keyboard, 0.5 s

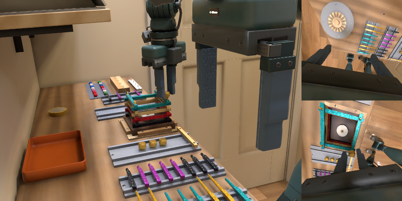R 27 221 726, 0 100 0, 74 0 68, 27. L 82 120 298, 0 100 0, -28 0 96, 110. Base. Camera 322, -2 32 95, 100 6 0

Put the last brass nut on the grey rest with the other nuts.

R> e35 j1 x18
